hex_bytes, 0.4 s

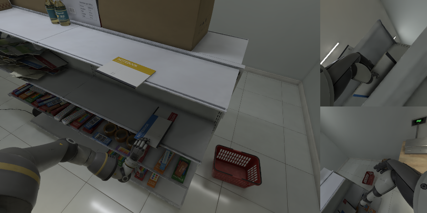R 58 155 -24, 8 49 87, 93 28 -24, 81, tips 13 -10 103, 18 89 104, 3 90 105, -11 90 102, -24 88 86. L -30 726 474, 47 -3 88, -19 97 14, 0, tips 14 -35 103, 18 -47 106, 2 -43 104, -11 -40 102, -23 -42 92. Camera 1691, 3 70 71, 100 -5 0

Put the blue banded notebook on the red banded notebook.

8008017FE7FF80080000080080080080080080080080080080080080080080080081083A8037A58027E2FF98189D693081F6718ED7E27638547EC7C3815800800800
